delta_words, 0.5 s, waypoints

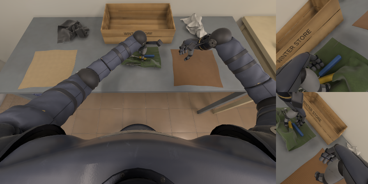R 269 494 455, 0 100 0, -33 0 94, 32, tips 15 23 124, 21 71 125, 4 70 125, -12 71 122, -28 73 109. L 35 577 528, 0 99 -10, -13 -10 -99, 52, tips 15 -14 124, 21 -80 125, 4 -81 125, -12 -81 122, -28 -83 109. Base. Head 0 66. Camera 597, 0 91 41, 100 0 0

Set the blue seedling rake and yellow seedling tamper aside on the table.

R left 1 close 1t500501500i500500500m500500500r500500500l500501500 L right 0 tipaway 0 close 26t500487500i500511500m500515500r500515500l500513500 B500500500
